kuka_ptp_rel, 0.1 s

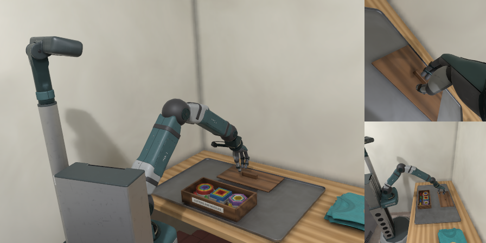R joints 18 35 90 18 -8, 680 -191 81, -2 -7 -100, 98 -21 -1, 25, tips 15 27 125, 21 66 126, 4 67 125. Torso joints 542. Camera -779 -575 780, 87 40 -29, 39 -92 -8

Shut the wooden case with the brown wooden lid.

PTP_REL {A1 0.26, A2 1.93, A3 -2.29, A4 0.38, A5 1.44}
GRIP(22.0)
SET_thumb({thumb_x 0.0, thumb_y 6.4, thumb_z -1.0})
SET_index({index_x 0.0, index_y -2.6, index_z -1.0})
SET_middle({middle_x 0.0, middle_y -1.1, middle_z 0.0})
